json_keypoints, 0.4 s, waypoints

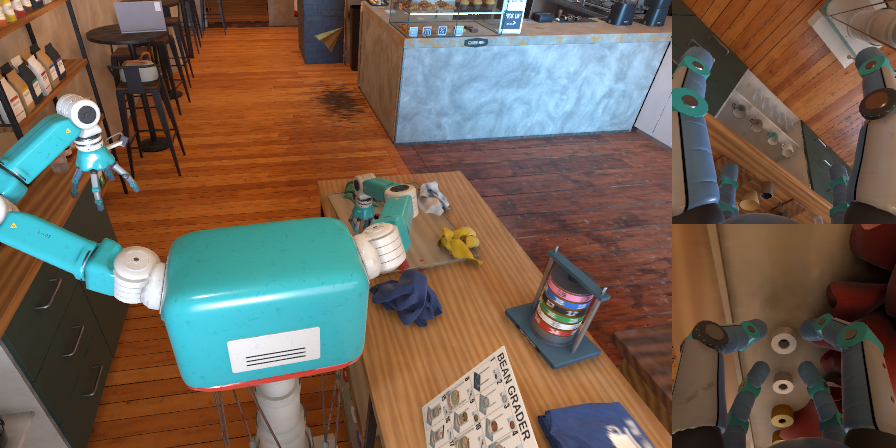R 582 -396 39, 0 0 -100, -64 -76 0, 40, tips 0 -27 123, 26 0 123, 0 27 123, -27 0 123. L 334 374 462, 0 0 -100, 0 -100 0, 126, tips 0 73 123, 73 0 123, 0 -73 123, -73 0 123. Base. Camera -738 20 1073, 79 -19 -59, -22 -98 2
{"right": {"points": [582.3, -396.8, 158.8, 601.4, -373.5, 38.8, 562.8, -419.3, 38.8], "thumb": [0.0, -26.8, 123.4], "index": [26.3, 0.0, 123.2], "middle": [0.0, 26.5, 123.2], "ring": [-26.7, 0.0, 123.3]}, "left": {"points": [333.8, 374.4, 581.7, 333.9, 301.0, 461.9, 333.7, 447.1, 461.5], "thumb": [0.0, 72.7, 123.1], "index": [72.8, 0.0, 123.1], "middle": [0.0, -72.8, 123.1], "ring": [-72.8, 0.0, 123.1]}, "base": [0.0, 0.0, 0.000]}

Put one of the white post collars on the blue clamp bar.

{"right": {"points": [582.8, -397.4, 142.1, 601.8, -373.9, 22.1, 563.0, -420.0, 22.1], "thumb": [0.0, -26.9, 123.4], "index": [26.6, 0.0, 123.3], "middle": [0.0, 26.8, 123.4], "ring": [-27.0, 0.0, 123.4]}, "left": {"points": [333.3, 374.4, 581.8, 333.6, 301.1, 462.0, 333.4, 447.2, 461.7]}, "base": [-0.1, 0.0, 0.000]}
